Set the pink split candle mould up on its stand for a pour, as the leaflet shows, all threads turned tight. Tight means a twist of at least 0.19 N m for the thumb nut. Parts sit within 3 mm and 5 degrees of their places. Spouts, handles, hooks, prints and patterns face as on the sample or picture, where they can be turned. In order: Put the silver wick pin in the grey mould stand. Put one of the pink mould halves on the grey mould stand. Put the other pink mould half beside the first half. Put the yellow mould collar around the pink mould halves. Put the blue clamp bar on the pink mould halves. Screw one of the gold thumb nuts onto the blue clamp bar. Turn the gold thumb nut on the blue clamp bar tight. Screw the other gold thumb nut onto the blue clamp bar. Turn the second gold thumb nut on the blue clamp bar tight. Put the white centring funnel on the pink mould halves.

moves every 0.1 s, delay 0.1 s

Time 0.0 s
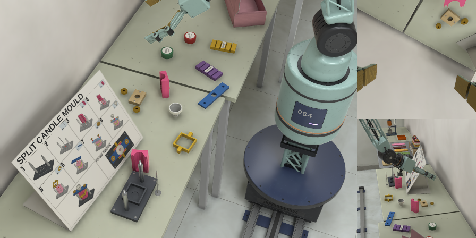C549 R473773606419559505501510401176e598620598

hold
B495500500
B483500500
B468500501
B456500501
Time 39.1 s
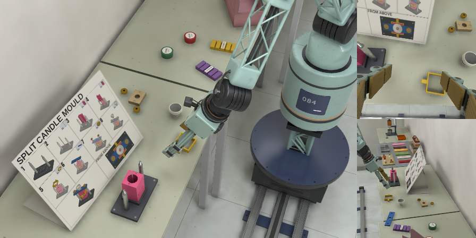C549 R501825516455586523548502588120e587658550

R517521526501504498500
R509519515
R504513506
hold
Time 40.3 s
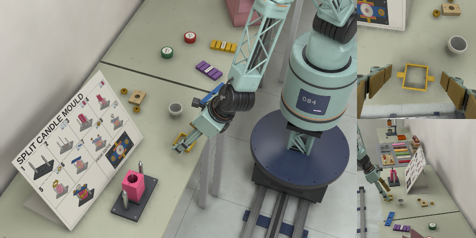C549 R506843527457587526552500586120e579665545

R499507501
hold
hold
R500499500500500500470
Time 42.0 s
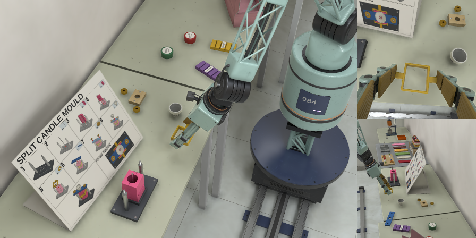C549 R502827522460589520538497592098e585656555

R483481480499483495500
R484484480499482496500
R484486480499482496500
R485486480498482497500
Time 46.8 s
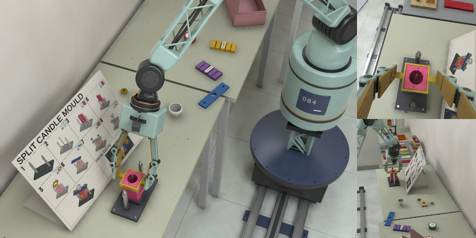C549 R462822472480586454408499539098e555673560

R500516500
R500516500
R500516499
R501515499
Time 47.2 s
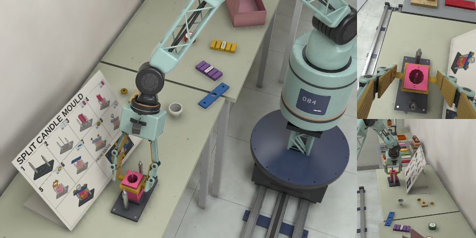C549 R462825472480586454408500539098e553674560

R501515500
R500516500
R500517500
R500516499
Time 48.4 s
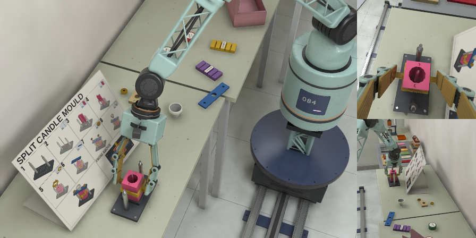C549 R462829472480587454408500539098e552677559

R500501500500500500500
hold
hold
R500501500501500500514
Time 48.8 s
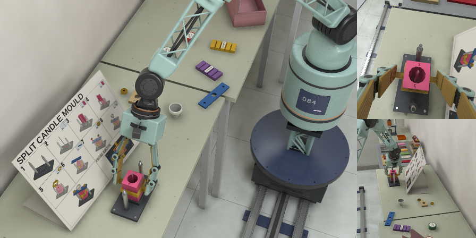C549 R462829472480587454408500539098e552676559

hold
R500501500500500500500
hold
hold
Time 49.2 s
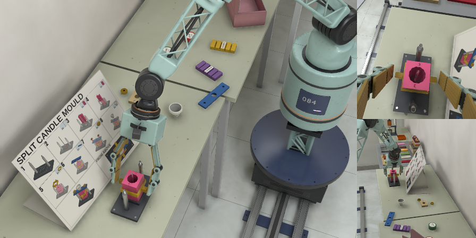C549 R462829472480587454408500539112e552677558

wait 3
R500488500
R501475501
R504462506501501499500
R508459513502501498460
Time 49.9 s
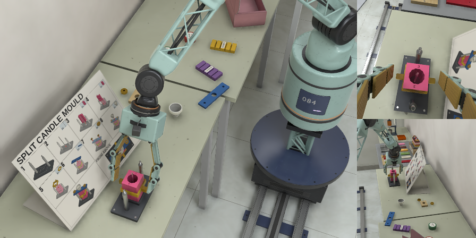C549 R462822473480587454408500539112e556671561

R516465525503501497460
R522477535504502497460
R525492541505503496500
R527500544506504495460
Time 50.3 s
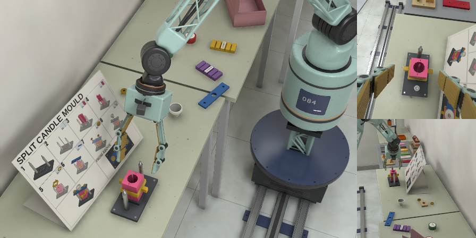C549 R470809484482589458409501542095e566660570

R527507544506503495470
R528509544506503495500
R527511544506503495500
R528512544507503495500
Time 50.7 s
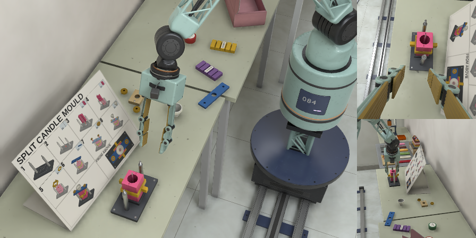C549 R483812505485592465412503547058e572654578

R528511544507503495500
R528512544507503495500
R527512544507503495500
R528512544507504495500
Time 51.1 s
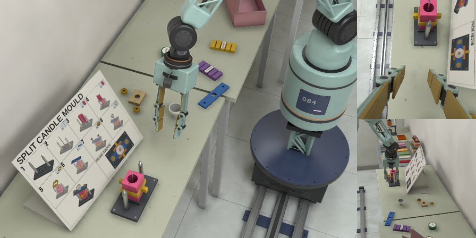C549 R495816524488595472415504552058e576649584

R528511544507503495500
R528511544507503496500
R527512544507504496500
R528511543507504496500
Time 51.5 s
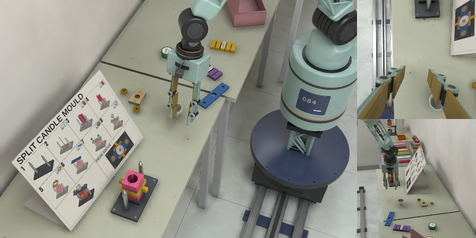C549 R506820541491597479417504556058e581645590

R528511544507503495500
R528511544507503495500
R527512544507504496500
R528511543507504497500
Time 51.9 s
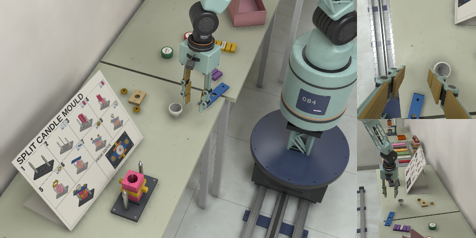C549 R517825559494599486421504561058e583643596

R527511542507503497500
R526512542508503496500
R525513541507503496500
R524514537507503497500
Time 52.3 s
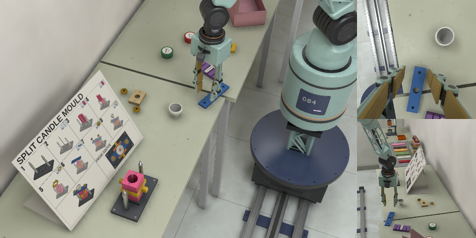C549 R530830579498600495424502565058e584641601

R518516526505503498500
R510518514504502498500
R503512506
R502504502
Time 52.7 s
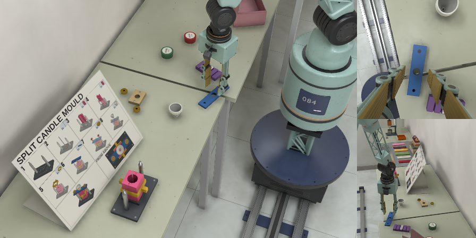C549 R535836587500600499426501567058e580643601

hold
hold
R500510500
R500518500
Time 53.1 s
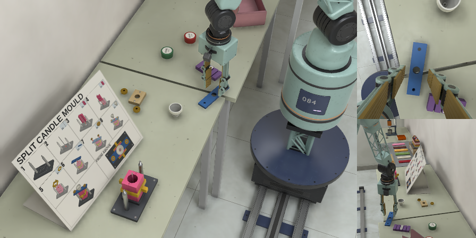C549 R536838587500600500426500567058e579644600

R499521500
R500516500
R500510500
hold
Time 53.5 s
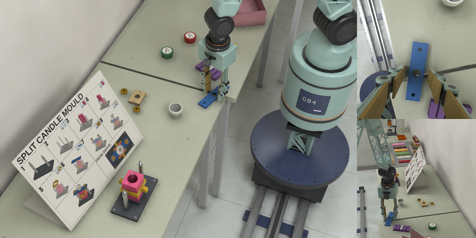C549 R535845587501600500426500567058e571649598

hold
R499499500500500500471
hold
R500500500
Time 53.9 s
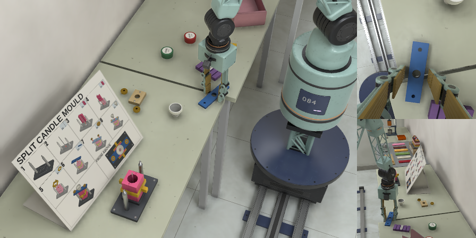C549 R535845587500600500426500567058e571648598

hold
hold
hold
hold
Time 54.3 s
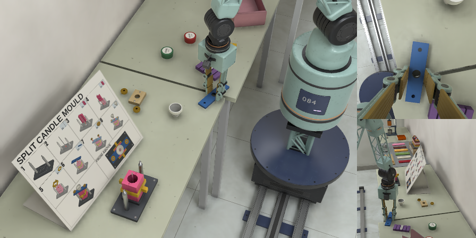C549 R535845587500600500426500567037e571649598

hold
R498488497
R494476491500499500500
R487470479500498500500
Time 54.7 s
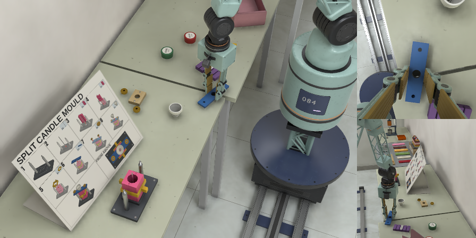C549 R534839585500600500426500567037e576646599

R478474466500497500500
R475478458500496499500
R473482456499496500500
R472485455498496501500
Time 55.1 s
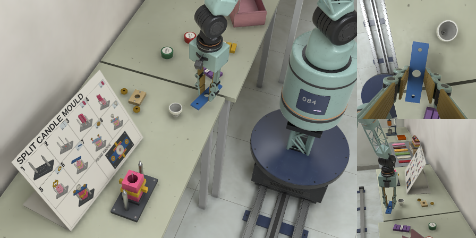C549 R522828567501600502422500563037e581645592

R472486455498496501500
R471487454499496500500
R471487454498496500500
R472487455498496501500
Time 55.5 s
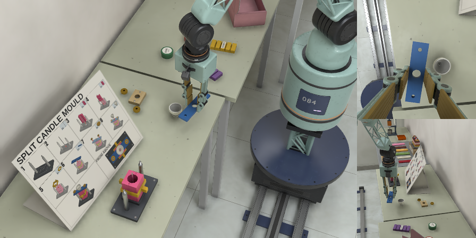C549 R511823549501600502419500558037e578648584

R472487456498496501500
R472487455498496501500
R472488455499496501500
R472487455499497501500
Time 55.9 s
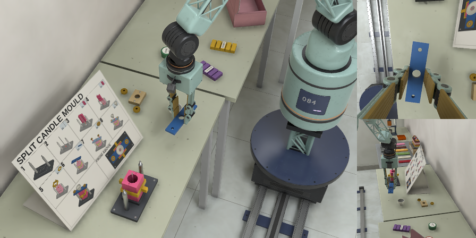C549 R499817530501600502415500553037e573654575

R471487455498497501500
R471487455498496501500
R472487455498496501500
R472488455499496501500
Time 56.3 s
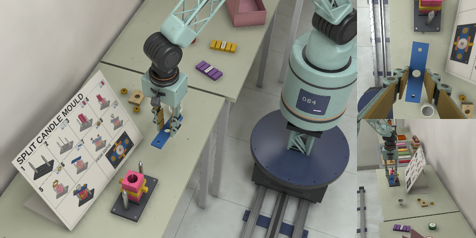C549 R487811511502600502413501549037e567662565

R471488455499496501500
R471488454498496502500
R472488456498496502500
R472488457498496501500
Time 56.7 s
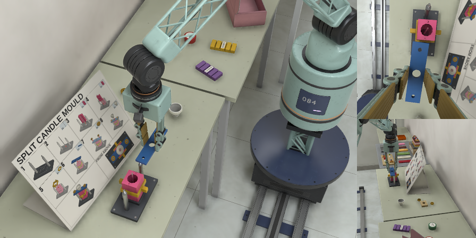C549 R474805491501600502410501543037e560672554

R472491457498497501500
R473496458499497501500
R477501463499497501500
R486513477
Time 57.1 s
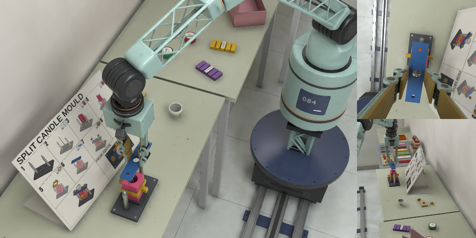C549 R462802473502600502408501539037e551688543

R495521493498499502500
R499516500
R500506501
hold
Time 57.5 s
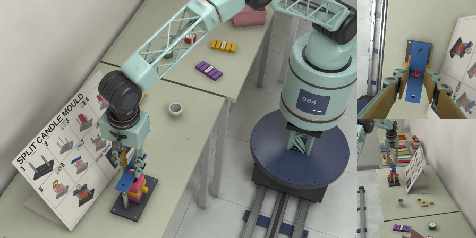C549 R462808472500600500408500538037e550689542

hold
hold
R500502501
R500505501
R500506501
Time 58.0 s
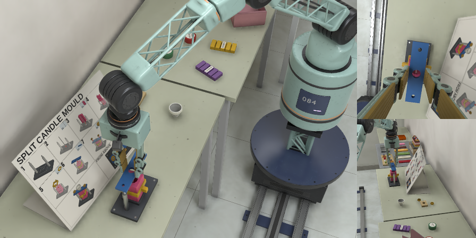C549 R462808472500600500408500538037e550690542

R500505500
R500504500
R500505500
R500505500
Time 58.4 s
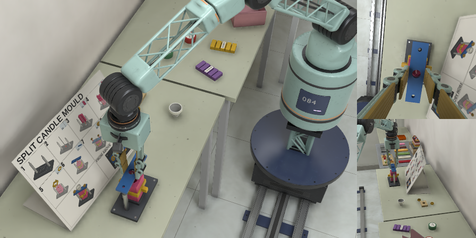C549 R462811472500600501408500538037e550690542

R500505500
R500505500
R500505500
R501505500
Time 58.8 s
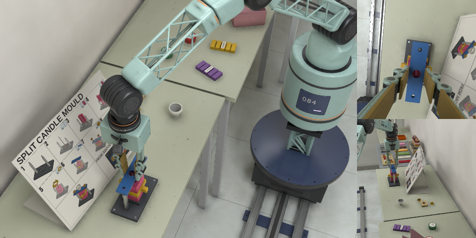C549 R462813472500600500408500538037e549691542

R501505500
R500505500
R500505500
R500505500
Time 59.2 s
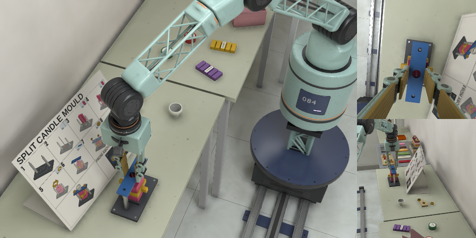C549 R462815472500600501408500538037e549691541

R500505500
R500505500
R500505500
hold
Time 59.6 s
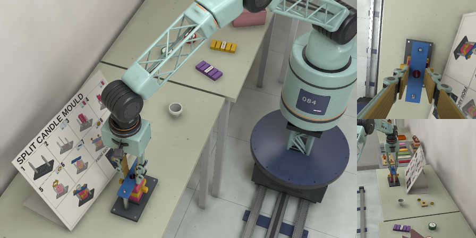C549 R462817472500600501408500538037e548692541

hold
hold
R500500500
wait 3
R500500500500500500513
hold
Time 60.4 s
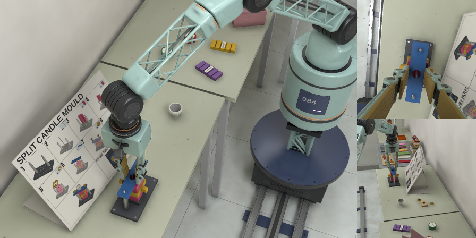C549 R462818472500600500408500538037e549692541

hold
hold
hold
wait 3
R501489503
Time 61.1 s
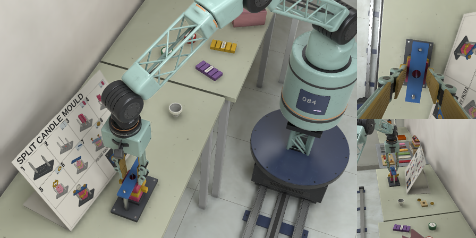C549 R462818472500600500408500538051e548692541

R503479509500499499497
R510478524500496499500
R516487537500493500500
R520493546500491500500
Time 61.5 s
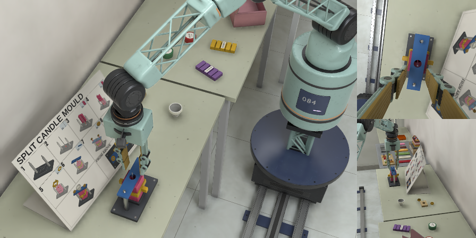C549 R466810482500600500406500533048e553682548

R519498548500491500500
R516503549501491499500
R513503550501492499500
R507504551501492499500
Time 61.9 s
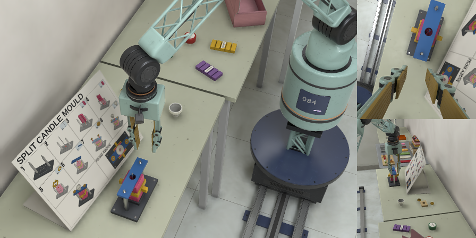C549 R474811503499600499402500520048e560668561

R503504551502492499500
R498504551502492499500
R494504551502492499500
R490503551501493499500
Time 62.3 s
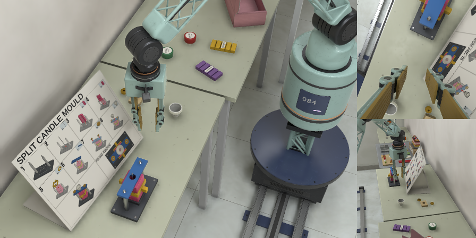C549 R474812525500600499400500507048e560663573

R487503549501493499500
R485504549502493500500
R483505548502494500500
R483507547502494500500
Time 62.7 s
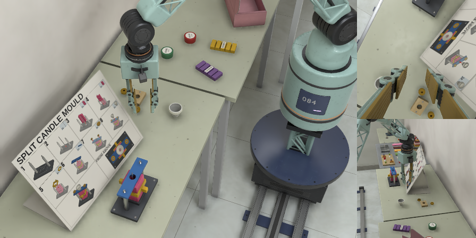C549 R468814547500600499400500497048e557661584

R483510545501494500500
R485515542501495500500
R486521537502495501500
R491531524
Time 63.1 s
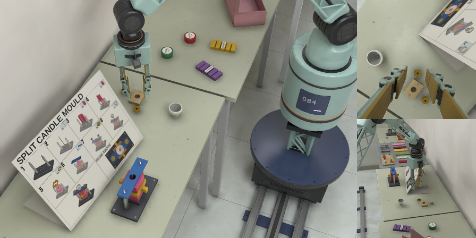C549 R460822567501600499401501488048e550664593

R495536511501498501500
R498534504
R500525501
R501513499
